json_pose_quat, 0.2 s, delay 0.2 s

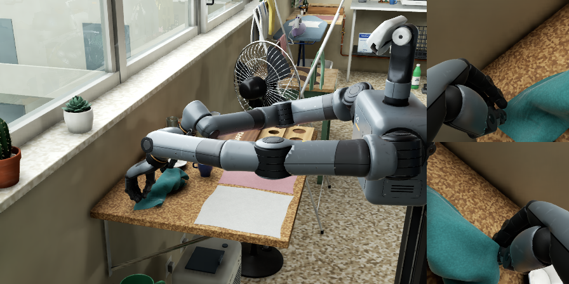R 696 -179 42, -7 3 -100, 98 -19 -8, 0, tips 12 53 120, 24 58 125, 6 63 123, -13 56 121. L 753 -17 39, -4 -1 -100, -98 20 4, 0, tips 17 -46 121, 25 -62 125, 6 -56 125, -13 -55 121. Base. Camera 448 1346 794, 6 -92 -39, -100 -7 0
{"right": {"position": [0.696, -0.179, 0.042], "rotation": [0.033, -0.773, -0.634, 0.020], "gripper": 0.000, "thumb": [0.012, 0.053, 0.120], "index": [0.024, 0.058, 0.125], "middle": [0.006, 0.063, 0.123], "ring": [-0.013, 0.056, 0.121]}, "left": {"position": [0.753, -0.017, 0.039], "rotation": [0.017, 0.633, -0.774, -0.010], "gripper": 0.000, "thumb": [0.017, -0.046, 0.121], "index": [0.025, -0.062, 0.125], "middle": [0.006, -0.056, 0.125], "ring": [-0.013, -0.055, 0.121]}, "base": [0.000, 0.000, 0.000]}

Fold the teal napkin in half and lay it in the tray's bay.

{"right": {"position": [0.698, -0.178, 0.056], "rotation": [0.031, -0.773, -0.634, 0.017], "thumb": [0.021, 0.076, 0.106], "index": [0.023, 0.037, 0.116], "middle": [0.006, 0.058, 0.121]}, "left": {"position": [0.752, -0.014, 0.045], "rotation": [0.016, 0.634, -0.773, -0.007], "gripper": 0.054, "thumb": [0.016, -0.009, 0.123], "index": [0.027, -0.084, 0.125], "middle": [0.006, -0.082, 0.125], "ring": [-0.015, -0.082, 0.122]}}
